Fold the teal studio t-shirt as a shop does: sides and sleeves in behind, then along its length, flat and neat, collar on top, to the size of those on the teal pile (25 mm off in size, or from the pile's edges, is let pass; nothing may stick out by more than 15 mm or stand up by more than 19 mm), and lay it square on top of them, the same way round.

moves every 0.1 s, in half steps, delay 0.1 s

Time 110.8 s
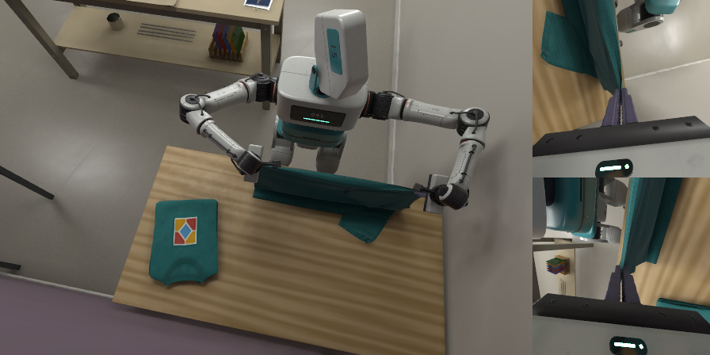C566 R490789389508591541483541411004e434734417 L644789360508591540517459590005e672731399

R496520483 L497520481e496512485
R495522481 L495522481e492508483
R496522479 L496522479e488502482
R495524476 L497524477
R495526476 L495526476
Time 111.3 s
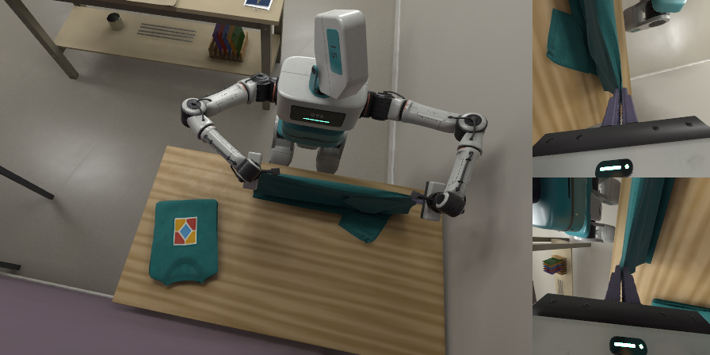C566 R489795384508591541483541411004e435736414 L643795355507591540517460590005e671733395

R494526473 L494528473
R495528472 L495528472
R495528472 L495528472e487516475
R493530471 L495530472
R493532471 L496532470
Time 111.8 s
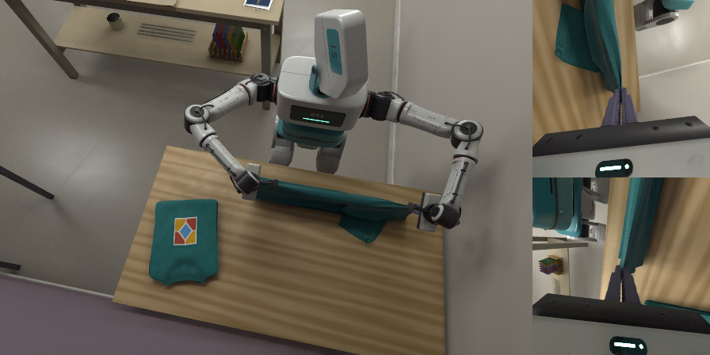C566 R488802377508591541483541411004e438740409 L642802348507591540517460590005e666735389

R494532469 L495532467
R495532467497500501500 L492534468498500499500
R495534467496500500500e512506488 L492534468496502500500
R492534468496500500500e512508488 L495534467
R492534468496500500500 L495534467496500500500
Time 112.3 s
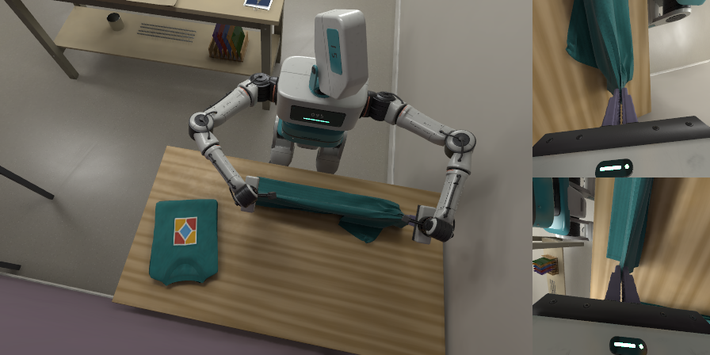C566 R486812368507592539483540410004e441744405 L640812338507592539517460590005e661738382

R493536466497500501500 L495536467496500500500e486524481
R495536467497500501500 L495536467496500500500
R495536467495500502500 L495536467496500500500
R492534468 L493534466496500500500
R494532469496500500500 L493532466496500500500
